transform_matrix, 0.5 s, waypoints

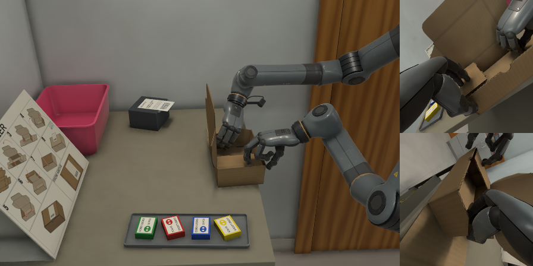R 638 -91 801, 40 19 -90, -28 96 8, 0, tips 15 38 122, 24 51 123, 6 51 122, -13 57 119. L 495 48 848, 35 13 -93, -89 -27 -38, 48, tips 17 -15 124, 26 -79 125, 6 -79 123, -13 -40 67. Base. Camera 315 1142 1577, 27 -82 -50, -95 -30 -3
right matrix: -0.872 -0.281 0.402 0.638 -0.220 0.957 0.191 -0.091 -0.438 0.078 -0.896 0.801; gripper: 0.000; thumb: 0.015 0.038 0.122; index: 0.024 0.051 0.123; middle: 0.006 0.051 0.122; ring: -0.013 0.057 0.119
left matrix: 0.298 -0.887 0.353 0.495 -0.954 -0.269 0.129 0.048 -0.019 -0.375 -0.927 0.848; gripper: 0.048; thumb: 0.017 -0.015 0.124; index: 0.026 -0.079 0.125; middle: 0.006 -0.079 0.123; ring: -0.013 -0.040 0.067
base: 0.000 0.000 0.000

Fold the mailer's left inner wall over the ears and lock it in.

right matrix: -0.878 -0.287 0.383 0.637 -0.230 0.955 0.187 -0.091 -0.420 0.076 -0.905 0.785; thumb: 0.022 0.073 0.102; index: 0.023 0.032 0.113; middle: 0.006 0.044 0.118; ring: -0.014 0.056 0.119
left matrix: 0.074 -0.940 0.334 0.496 -0.996 -0.055 0.066 0.055 -0.044 -0.338 -0.940 0.840; gripper: 0.052; thumb: 0.017 -0.013 0.124; index: 0.027 -0.079 0.125; middle: 0.006 -0.082 0.126; ring: -0.013 -0.040 0.066
